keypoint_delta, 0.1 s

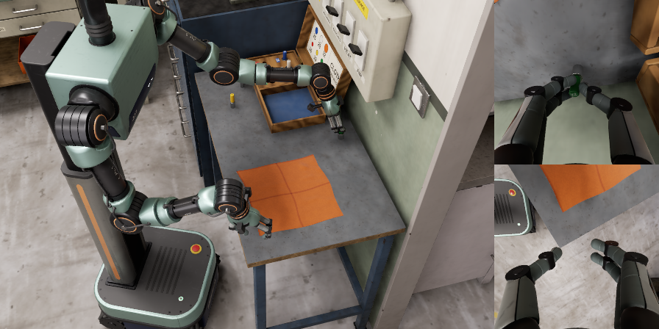R -18 1322 872, 27 95 16, 95 -23 -19, 43, tips 0 -31 145, 12 29 146, -12 29 146. L 291 1408 1371, 36 93 -10, 13 5 99, 4, tips 0 11 145, 12 -8 146, -12 -11 146. Base. Camera 2267, -2 76 65, 100 3 0

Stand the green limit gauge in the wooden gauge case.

R500500500496501501504499499t500500500i500500500m500500500 L500497501500500495501500504t500491496i500507497m500508497 B500500500
